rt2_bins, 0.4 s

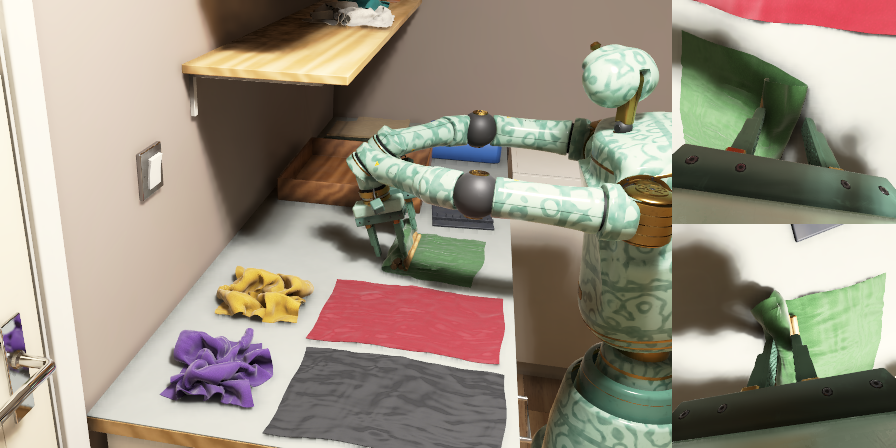R 579 -74 41, -30 1 -95, -95 5 30, 20. L 604 74 40, -30 2 -95, 95 -4 -31, 47. Base. Camera 466 1579 740, 16 -91 -39, -98 -19 3

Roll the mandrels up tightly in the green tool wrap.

0 128 128 128 128 128 128 225 123 128 128 128 127 128 169 128 128 128
